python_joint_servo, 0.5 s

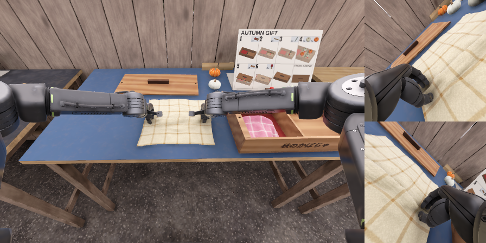R joints 99 29 -118 96 52 -55 87, 600 -95 11, 4 0 -100, 100 0 4, 12, tips 14 31 102, 18 53 104, 3 59 105, -11 56 102, -24 58 92. L joints 101 35 -121 99 51 -51 84, 599 140 12, 5 0 -100, -100 1 -5, 21, tips 13 -25 103, 18 -58 105, 3 -60 105, -11 -58 102, -23 -59 92. Torso joints 611. Base. Head 0 46. Camera 133 0 483, 70 0 -72, 0 -100 0
right.servo_j([1.728, 0.500, -2.065, 1.673, 0.902, -0.956, 1.518])
right.gripper.move(0.012)
right.move_thumb(0.014, 0.031, 0.102)
right.move_index(0.018, 0.053, 0.104)
right.move_middle(0.003, 0.059, 0.105)
right.move_ring(-0.011, 0.056, 0.102)
right.move_little(-0.024, 0.058, 0.092)
left.servo_j([1.763, 0.614, -2.113, 1.720, 0.889, -0.892, 1.471])
left.gripper.move(0.021)
left.move_thumb(0.013, -0.025, 0.103)
left.move_index(0.018, -0.058, 0.105)
left.move_middle(0.003, -0.060, 0.105)
left.move_ring(-0.011, -0.058, 0.102)
left.move_little(-0.023, -0.059, 0.092)
torso.move(0.611)
base.move(0.000, 0.000, 0.000)
head.move(0.000, 0.800)

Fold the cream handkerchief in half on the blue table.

right.servo_j([1.717, 0.507, -2.068, 1.691, 0.840, -0.960, 1.560])
right.gripper.move(0.000)
right.move_thumb(0.014, 0.041, 0.099)
right.move_index(0.017, 0.048, 0.102)
right.move_middle(0.003, 0.054, 0.104)
right.move_ring(-0.011, 0.052, 0.102)
right.move_little(-0.023, 0.053, 0.092)
left.servo_j([1.748, 0.619, -2.111, 1.737, 0.822, -0.901, 1.520])
left.gripper.move(0.000)
left.move_thumb(0.014, -0.040, 0.099)
left.move_index(0.017, -0.047, 0.102)
left.move_middle(0.003, -0.054, 0.104)
left.move_ring(-0.011, -0.052, 0.102)
left.move_little(-0.023, -0.053, 0.092)
